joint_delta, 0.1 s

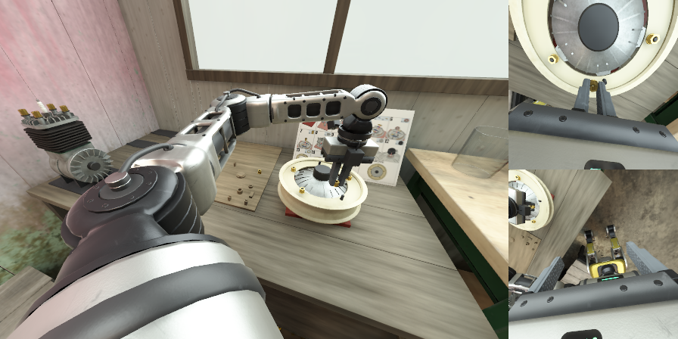R joints 163 -9 -133 54 -7 108 -135, 341 25 488, 0 0 -100, 0 -100 0, 110. L joints 94 54 -86 94 93 -98 96, 471 281 156, -1 0 -100, 83 -56 -1, 13. Torso joints 359. Base. Head 60 35. Camera 85 76 450, 42 71 -57, 86 -51 0

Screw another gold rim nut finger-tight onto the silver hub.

R500499500499500500500500 L490457499463488514557487 E499500
